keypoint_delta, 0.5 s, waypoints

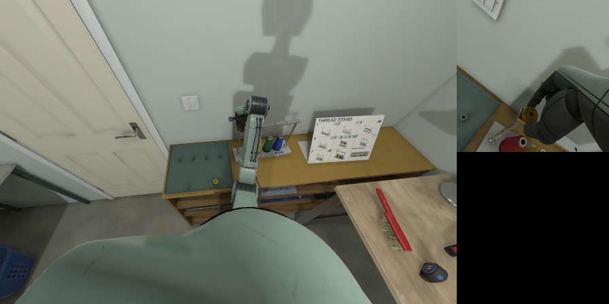R 63 585 599, -1 100 3, -20 -3 98, 12, tips 14 35 148, 25 78 150, 8 53 84, -13 50 74. Base. Head 24 54. Camera 865, 0 81 59, 100 0 0

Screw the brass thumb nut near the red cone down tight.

R499499500502501491499501507t502495500i500506500m500500500r500500499 B500500500
